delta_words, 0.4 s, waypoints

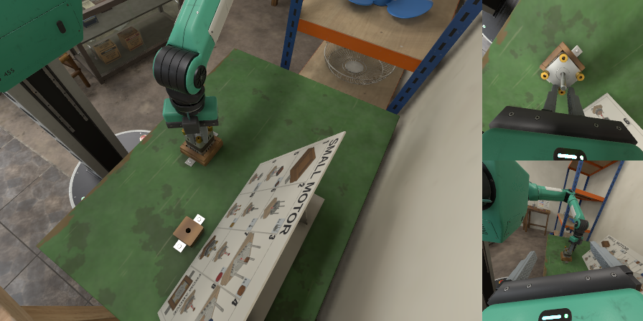R -469 288 142, 65 7 75, 71 -42 -57, 110. L -106 517 363, 1 100 1, 100 -1 6, 20. Base. Camera 617, 0 87 50, 100 0 0

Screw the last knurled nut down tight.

R right 0 L up 25 B500500500
